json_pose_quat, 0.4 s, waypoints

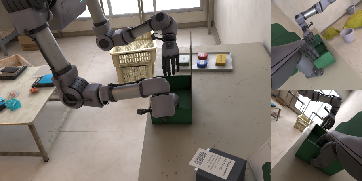R 413 -106 845, -2 30 -95, -6 95 30, 43, tips 15 19 124, 23 77 125, 5 77 125, -13 76 121, -34 74 109. L 390 150 889, 3 -19 -98, -10 98 -19, 43, tips 15 -18 124, 23 -76 126, 5 -76 125, -13 -76 122, -34 -76 109. Base. Camera 574 -929 1512, -26 80 -54, 96 23 -13
{"right": {"position": [0.413, -0.106, 0.845], "rotation": [0.005, 0.029, -0.988, -0.153], "gripper": 0.043, "thumb": [0.015, 0.019, 0.124], "index": [0.023, 0.077, 0.125], "middle": [0.005, 0.077, 0.125], "ring": [-0.013, 0.076, 0.121], "little": [-0.034, 0.074, 0.109]}, "left": {"position": [0.390, 0.150, 0.889], "rotation": [0.009, -0.053, 0.994, -0.095], "gripper": 0.043, "thumb": [0.015, -0.018, 0.124], "index": [0.023, -0.076, 0.126], "middle": [0.005, -0.076, 0.125], "ring": [-0.013, -0.076, 0.122], "little": [-0.034, -0.076, 0.109]}, "base": [0.000, 0.000, 0.000]}

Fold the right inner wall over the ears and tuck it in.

{"right": {"position": [0.412, -0.108, 0.836], "rotation": [0.004, 0.032, -0.993, -0.117], "gripper": 0.020, "thumb": [0.015, 0.028, 0.123], "index": [0.023, 0.070, 0.125], "middle": [0.005, 0.072, 0.125], "little": [-0.033, 0.071, 0.109]}, "left": {"position": [0.388, 0.151, 0.883], "rotation": [0.004, -0.054, 0.995, -0.088], "gripper": 0.044, "middle": [0.005, -0.078, 0.128]}}
